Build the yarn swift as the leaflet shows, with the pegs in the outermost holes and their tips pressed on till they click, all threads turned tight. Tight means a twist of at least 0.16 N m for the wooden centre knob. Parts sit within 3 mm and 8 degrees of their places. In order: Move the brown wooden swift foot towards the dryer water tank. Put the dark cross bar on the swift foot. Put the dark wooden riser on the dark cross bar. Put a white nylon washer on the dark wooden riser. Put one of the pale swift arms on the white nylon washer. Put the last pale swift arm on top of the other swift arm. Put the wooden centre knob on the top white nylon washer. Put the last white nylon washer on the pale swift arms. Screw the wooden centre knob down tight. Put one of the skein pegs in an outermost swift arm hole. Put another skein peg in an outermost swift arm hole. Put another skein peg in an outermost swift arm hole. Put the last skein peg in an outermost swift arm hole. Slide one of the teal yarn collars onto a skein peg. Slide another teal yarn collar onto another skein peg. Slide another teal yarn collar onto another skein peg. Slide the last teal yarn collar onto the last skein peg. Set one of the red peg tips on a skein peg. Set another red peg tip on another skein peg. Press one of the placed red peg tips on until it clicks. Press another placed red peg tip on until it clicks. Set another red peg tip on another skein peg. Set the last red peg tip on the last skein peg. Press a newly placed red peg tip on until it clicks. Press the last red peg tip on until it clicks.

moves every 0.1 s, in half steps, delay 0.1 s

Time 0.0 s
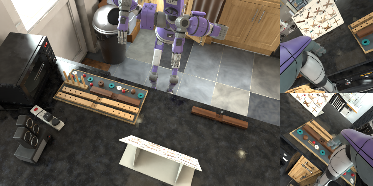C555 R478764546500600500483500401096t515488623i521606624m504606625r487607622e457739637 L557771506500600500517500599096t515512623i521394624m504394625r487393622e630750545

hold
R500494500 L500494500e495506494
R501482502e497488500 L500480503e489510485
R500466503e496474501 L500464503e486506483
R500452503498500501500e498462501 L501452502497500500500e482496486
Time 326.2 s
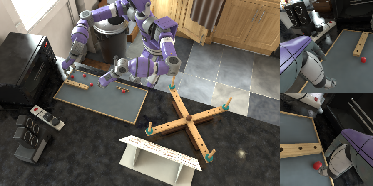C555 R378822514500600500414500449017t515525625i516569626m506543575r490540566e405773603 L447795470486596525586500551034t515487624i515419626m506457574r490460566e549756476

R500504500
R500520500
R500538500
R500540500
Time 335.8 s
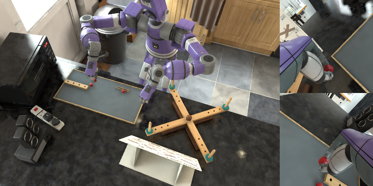C555 R432803482500600500474500403007t516532624i516563625m506545563r489543556e412765576 L515803443499600500557500582008t515469624i515439626m507455562r490457556e605752476

B501529574
B501528571
B501527567
B501524559
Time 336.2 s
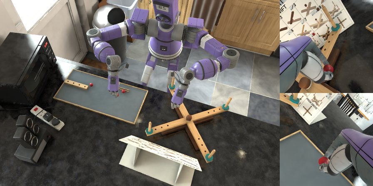C555 R470803454500600500498500400007t517532624i516563625m506545563r489543556e429765541 L560803436499600500536500593008t515469624i515439626m507455562r490457556e640752489

B501521552
Rt500514496 B501517544
B501513534
B501510525
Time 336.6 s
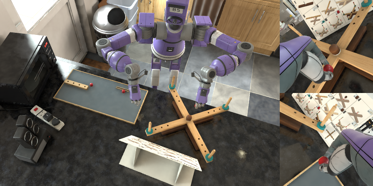C555 R501803441499600500514500401007t516532624i516563625m506545563r489543556e446765519 L593803438499600500520501598008t514469624i515439626m507455562r490457556e662752503

B500507516
Lt502485495
hold
hold
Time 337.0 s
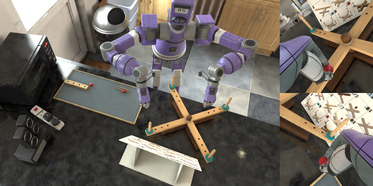C555 R511803437499600500519500402007t515532624i516563625m506545563r489543556e452765513 L604803439499600500515500599008t515469624i515439626m507455562r490457556e669752509

hold
R502500499
L503500500
hold
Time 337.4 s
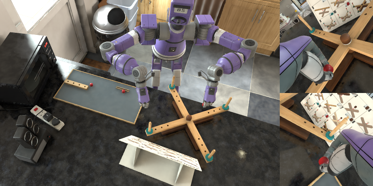C555 R510803437500600500519500402007t515532624i516563625m506545563r489543556e452765513 L603803439500600500515500599007t515469624i515438626m507455562r490457556e668752508

hold
hold
R500498497 L500498500
R501490492 L500490500
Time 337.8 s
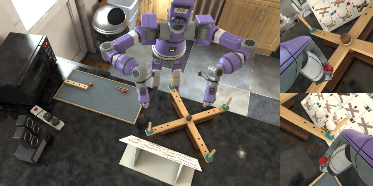C555 R511803437500600500519500402007t515532624i516563625m506545563r489543556e452765513 L603803439500600500515500599007t515469624i515438626m507455562r490457556e669752508

R502478482 L503480500
R501460464 L514462499
R504444450500498500500 L530448501
R503436443 L551436503500502500500
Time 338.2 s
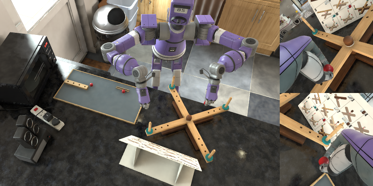C555 R511798433500600500519500402007t515532624i516563625m506545563r489543556e454763510 L604798439500600499515501599007t515469624i515438626m507455562r490457556e669750509

R503434439 L567430501
R504442433500498500500 L580432501502502499500
R506454429 L584444504502502499500e525490541
R505470422 L590464502500502500500e527500545
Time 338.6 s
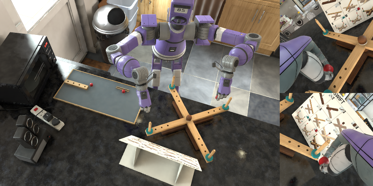C555 R512783418500600501521501402007t515532624i516563625m506545563r489543556e463758500 L620782440500600500516500599007t515469624i515438626m507455562r490457556e675748517

R504482416498498501500 L596482503500504500500e528508546
R503500426 L588504503
R504500440 L570508501
R501510464 L543518501502500499500
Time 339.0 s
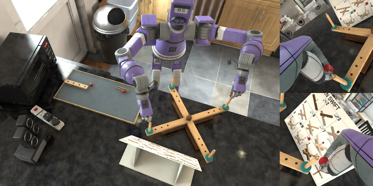C555 R513780401500600502522502403007t515532624i516563625m506545563r489543556e478754490 L640780441500600500518500598007t515469624i515438626m507455562r490457556e681749527

R499512486498500501500 L518512502
L506508501
hold
hold
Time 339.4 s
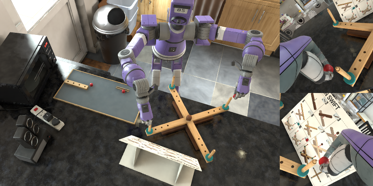C555 R513782398500600501523501403007t515532624i516563625m506545563r489543556e483754488 L644782441500600500518500598007t515469624i515438626m507455562r490457556e682751529

R500502500
hold
hold
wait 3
R507502503 L491500501
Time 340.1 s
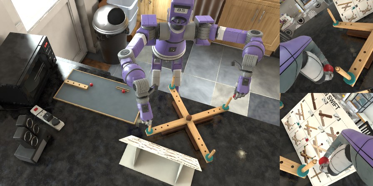C555 R513782398500600501522501403007t515532624i516563625m506545563r489543556e483755488 L644782441500600500518500598007t515469624i515438626m507455562r490457556e682751529

R515502504 L484502505
R518504504497500500500 L482504506
R516504505 L484504505
Re495496504 L490502503t503486496
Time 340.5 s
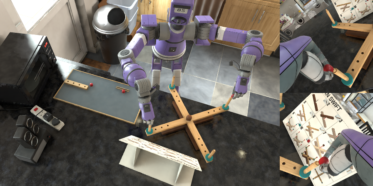C555 R516782399500600500522500403007t515532624i516563625m506545563r489543556e483755488 L641782442500600500518500598007t515469624i515438626m507455562r490457556e682751529

R503502500
hold
hold
hold
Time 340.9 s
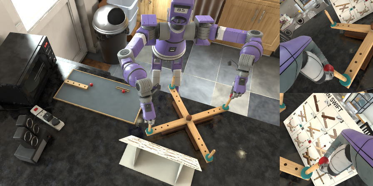C555 R517783399500600500522500403007t515532624i516563625m506545563r489543556e482755488 L640783442500600500518500598008t517469624i515439626m507455562r490457556e682751529

hold
L500500500498500501500t500485495
R498500501
R498504501 L500504500
R500506500 L499506498
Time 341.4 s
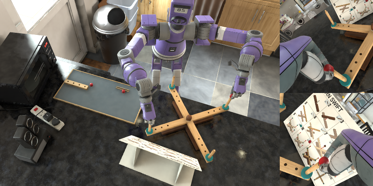C555 R517783399500600500522500403007t515532624i516563625m506545563r489543556e482755488 L640783442500600500518500598007t516469624i515438626m507455562r490457556e682751529

R500508497 L499508498
R500510500 L500510500
R500510500 L501510502
R500508500 L500510500
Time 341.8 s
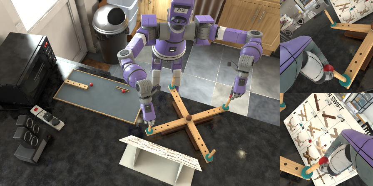C555 R517785399500600500522500403007t515532624i516563625m506545563r489543556e482756489 L640784442500600500518500598007t516469624i515438626m507455562r490457556e682752529

R500508500 L500508500
hold
hold
Lt500486496
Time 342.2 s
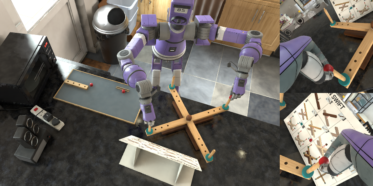C555 R517786399500600500522500403007t515532624i516563625m506545563r489543556e481756489 L640786442500600500518500598007t516469624i515438626m507455562r490457556e682752529

hold
Rt501507498i501493498 Lt500493498i501508498
Rt499500500i500499500 Lt501500500i500500501
Rt500499500i500501500 Lt501501500i500499500
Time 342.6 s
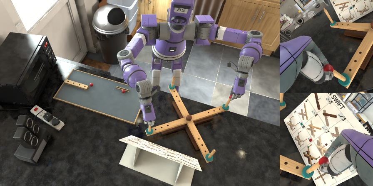C555 R517786399500600500522500403007t515532624i516563625m506545563r489543556e481756489 L640786442500600500518500598008t516469624i515438626m507455562r490457556e682752529

Rt500498500i500502500 Lt500502500i500499500
Rt500498500i500502500 Lt500502500i500498499
Rt500498500i500503500 Lt500502500
Rt500494500i500505500m500499504r500499504 Lt500506500i500493499m500501504r500501504
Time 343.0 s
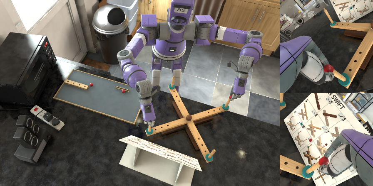C555 R517786399500600500522500403011t515529625i516566626m506545563r489543556e481756489 L640786442500600500518500598011t516472624i515436626m507455562r490457556e682752529

Rm500498507r500499505 Lt499505500r500501505
Rm500499509r501499505 Lt499503500m500501508r500501505
Rr501499505 Li500499500m500501507r500501505
Rm500500502r500499505 Lm500500506r500501505
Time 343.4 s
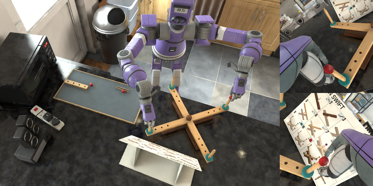C555 R517786399500600500522500403018t515524625i516570626m506543569r489542560e481756489 L640786442500600500518500598019t515477624i515430625m507456567r490458560e682752529

Rm500500502r500499504 Lm500501503r500501504
Rm500500502 Lm500500502
Ri499500500
hold
hold
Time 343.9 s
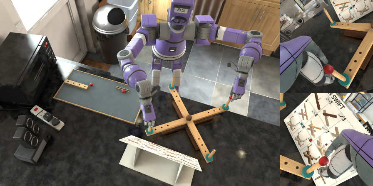C555 R517786399500600500522500403018t515524624i515571626m506543574r490540565e481756489 L640786442500600500518500598018t515477624i515430625m507457573r490459565e682752529

hold
Lr500500501
R500494500 L500494500
R502484499 L500484500
R502476499t500505500i500494500 L498478501t500496500i500504500
R502474499 L500476503
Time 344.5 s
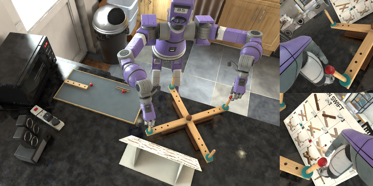C555 R517784399500600500522500403018t515524625i515571626m506543574r490540565e482756488 L640783442500600500518501598018t515477624i515430625m507457574r490459566e682752529

R500480500t500505500i500493500 L501482502t500496500i500504500
Rt500505500i501493500 Lt500496500i500504500
Rt500504500i501493500 L500498500i500504500
Rt500504500i501493500 Lt500497500i500504500
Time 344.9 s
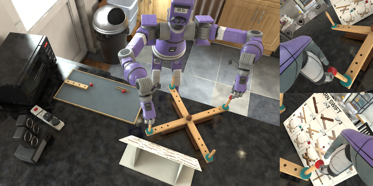C555 R517780399500600500522500403009t515529625i515564626m506543574r490540565e483754488 L640781442500600500518500598011t515472624i515434625m507457574r490459566e682751529

Rt500505500i501493500 Lt500497500i500504500
Rt500505500i501493500 Lt499497500i500504500
Rt500505500i501493499 Lt499496500i500505500
Rt500505500 Lt500496500i501505500
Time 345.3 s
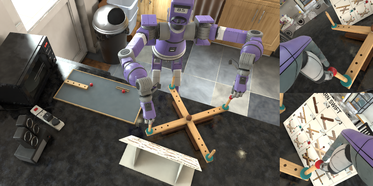C555 R517781399500600500522500403000t515535625i516555626m506543574r490540565e483754488 L640780442500600500518500598005t515468624i515439625m507457574r490459566e682751529

Rt500505500 Lt500496500i500505500
Rt500505500 Lt500496500i500505500
R500502500t500504499i500497499 L500502500t500496500i500505500
R499506498t500505498i500494498m500500498r500500499 L500506500t500496500i501505500
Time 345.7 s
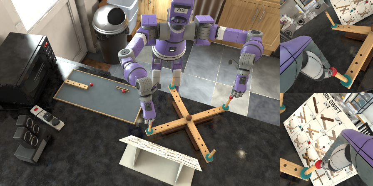C555 R517781399500600500522500403000t515539625i517552626m506543574r490540565e483754488 L640781442500600500518500598000t515463624i516445626m507457574r490459566e682751529

R499508498i501494498m500500497r500500497 L500510500t500496500
R500510500m500500497 L500510500t500496500
R500510500t501507498i501493498m500500497r500500497 L500510500t500498499i500504499
R500512500t501508497i501492497m500500497r500501498 L500512500t501492497i501508497m500500499r500500498
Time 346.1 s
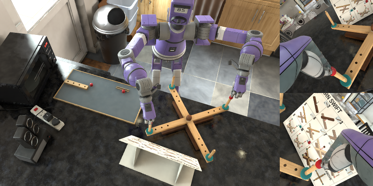C555 R517782399500600499522499403000t515539625i517550625m506543571r490541563e483754488 L640782442500600499518501598000t515461625i517449626m507457574r490459566e682751529

R499516498r500501498 L502516499t501487495i502514495m500500497r500500497
R499520498503500500500 L500518497t501490497i502510496
R499524498 L499522498t501492498i502508497m500500497r500500497
R499528498i501493498 L500526500i501508497m500500497r500500497
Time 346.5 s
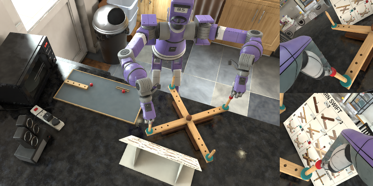C555 R517782399501600499523499403000t515539624i517550625m506543568r490541561e483755488 L640782442499600498518502598000t515460624i517450625m507457571r490459564e682752529

R498530497 L502528499
R499502496501500502500 L501502494502500499500m500499498r500499498
R499502496503500500500 L502502496
Li501508497
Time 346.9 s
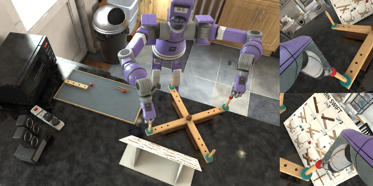C555 R517782399501600499523499403000t515539624i517549625m506543568r490541561e483755488 L640782442500600498518502598000t515460624i517450625m507456568r490459560e682752529

Rm500501500 Lt501491497i501509497
Lt501490496i502510496m500500499r500500499
Rt501510497i501492497m500501499r500500499 Lt501488496i502511496m500500498r500500498
R499504498501500502500t501511497i501491497 L499502498503500500500i502513495r500499498
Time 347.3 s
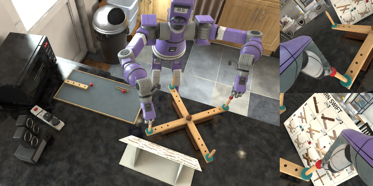C555 R517782399501600499523499403000t515539624i517549625m506544568r490541561e483755488 L640782442500600498518502598000t515460624i517450625m507456567r490458560e682752529

R498496501t502512496i502490496m500500498r500500498 L498496501t502486495m500500498r500499498
R497488502t501509497i501493497 L497488502t502485495i503514494m500499498
R487480512t501503498i500500499m500500501r500500501 L487482499t502489497i502509497
R471478528t501494500i499512502m500499505r500499505 L470482497t502487495i501512495
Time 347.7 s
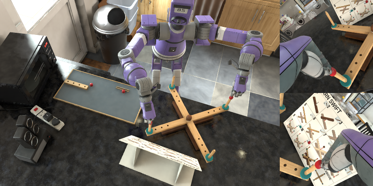C555 R516780399500600500523500403000t514538625i517548624m506544566r490542559e483754488 L639781442500600500518500598000t515459624i520451625m507455565r490457557e682751529

R450490546t501487500i498519502m500499507r500498507 L446496497502500499500t501486495i498514494r500500499
R436508561i499515500m500500506r500499505 L423514496502498499500t501495499i499504499m500501501r499500500
R429518569t500491500i499514499r500500503 L412526494t501495499i500501500m500501504r500501503e474488457
R424520572503502500500i499508499 L409530494500498500500t502496499i500499500m500501506r500502505e467486455
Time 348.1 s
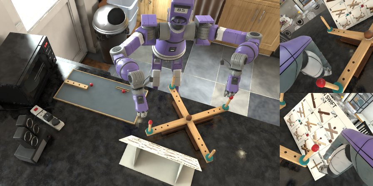C555 R505779410500600499523499403011t515527625i516562626m506544574r490540565e470756495 L626781441500600500517500598000t514461625i517451625m507455565r490457557e679749523

R424518572 L416528496500498500500t501495499i500501500m500501506r500502506
R425522574 L422530497503498500500t502493498i501505498m500500503r500501503
R427520573502500499500 L439522497m500500499r500499500
R423522575 L459516498500498500500i501506498r500499498
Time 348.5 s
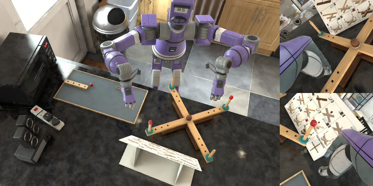C555 R488784426500600500522500402017t515525624i515569625m506544574r490540566e454760511 L608787440500600502516498599000t514459625i517448626m507456571r490460563e671747513

R423520575 L480506500i501505498
R424520572 Lt501495498
R425524571503502500500 Lm500500499
R425530571 Li501505499
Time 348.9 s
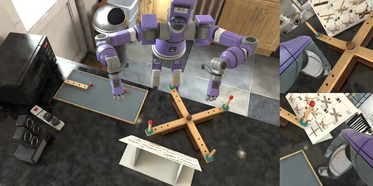C555 R471788442500600500521500402017t515524624i515569625m506544574r490540566e442762530 L604788440500600501515499599000t514459624i517448625m507456569r490459561e668747509

R427536570 Lt502496499
R430540568 Lt501496499
R430544568
R430546568500502500500e495494582 Li500504498
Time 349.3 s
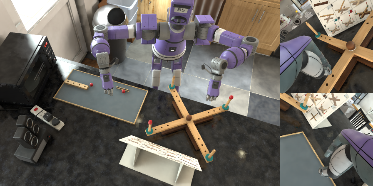C555 R455796458500600500521501402017t515524624i515569625m506544574r490540566e437761550 L604788440500600501515499599000t514460624i518449626m507456568r490459561e668747509

R430546568e502496578 Li500503499
R432544566e505496568 Lt501496498i500502499
R430546568 L500500500t501499499i500498500m500500502r500501502
R429546569 Lt501498499i500499500m500500504r500501503
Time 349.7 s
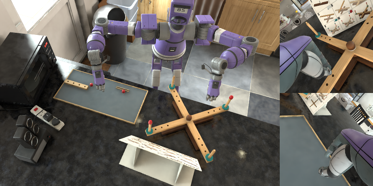C555 R440806472500600500520500402017t515524624i515569625m506544574r490540566e438760567 L604788440500600501515499599000t514461624i517450625m507456568r490459561e668747509

R429546569 Lt501497499
R429546566501502502500 Lt501496499i500499500
R432544564
R441538558
